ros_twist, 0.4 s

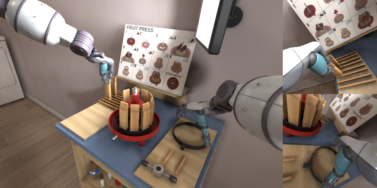R 833 -96 47, 0 0 -100, 51 86 0, 119, tips 22 -38 136, 30 153 137, 6 153 138. L 798 396 140, 8 1 -100, -97 -23 -8, 0, tips 21 -44 153, 25 -68 154, 8 -54 91. Base. Camera 273 -244 489, 70 54 -47, 63 -78 5

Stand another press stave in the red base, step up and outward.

right_twist: {linear: {x: 0.000, y: 0.000, z: 0.000}, angular: {x: 0.00, y: 0.00, z: 0.00}}
right_gripper: {position: 0.119}
right_thumb: {thumb_x: 0.000, thumb_y: 0.000, thumb_z: 0.000}
right_index: {index_x: 0.000, index_y: 0.000, index_z: 0.000}
right_middle: {middle_x: 0.000, middle_y: 0.000, middle_z: 0.000}
left_twist: {linear: {x: -0.023, y: -0.029, z: 0.062}, angular: {x: 0.00, y: 0.00, z: -0.11}}
left_gripper: {position: 0.000}
left_thumb: {thumb_x: 0.002, thumb_y: -0.014, thumb_z: -0.006}
left_index: {index_x: 0.003, index_y: 0.013, index_z: -0.004}
left_middle: {middle_x: 0.000, middle_y: -0.001, middle_z: -0.010}
cmd_vel: {linear: {x: 0.000, y: 0.000}, angular: {z: 0.000}}
